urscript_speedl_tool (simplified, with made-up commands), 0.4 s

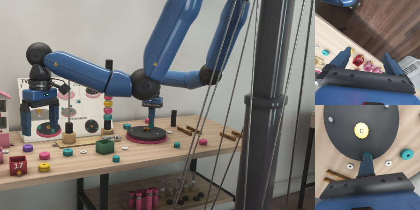R -6 445 1684, 0 100 0, -96 0 27, 0. L -343 314 1031, 0 100 0, -51 0 -86, 94. Base. Camera 1273, 1 21 98, 100 -6 0

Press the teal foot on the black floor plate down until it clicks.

right: speedl(in_tool([0.000, 0.000, 0.000, 0.00, 0.00, 0.00]), a=5)
right: rq_move(241)
left: speedl(in_tool([0.001, 0.000, 0.002, 0.00, 0.00, 0.00]), a=5)
left: rq_move(0)
set_base([0.001, 0.000, 0.003])
